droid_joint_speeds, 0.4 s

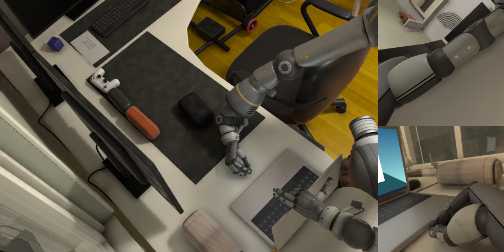R joints 93 11 -131 29 -154 -74 -78, 658 -10 24, -57 63 -53, 58 76 30, 0, tips 12 35 104, 18 42 106, 3 41 105, -10 47 104, -18 44 91. L joints 12 48 -3 131 75 -26 -30, 552 159 186, 46 -45 -77, -55 54 -64, 0, tips 104 -16 34, 17 -28 80, 4 -30 83, -11 -93 101, -30 -101 75. Torso joints 139. Camera 686 522 1252, 11 -52 -85, -98 8 -18

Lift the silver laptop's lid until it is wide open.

[0.00, 0.00, 0.00, 0.00, 0.00, 0.00, 0.00, 1.00, 0.000, 0.000, 0.000, 0.000, 0.000, 0.000, 0.000, 0.000, 0.000, 0.000, 0.000, 0.000, 0.000, 0.000, 0.000, 0.00, 0.00, 0.00, 0.00, 0.00, 0.00, 0.00, 1.00, 0.000, 0.000, 0.000, -0.005, 0.011, -0.001, 0.002, 0.001, -0.004, 0.000, 0.000, 0.000, 0.000, 0.000, 0.000, 0.000]
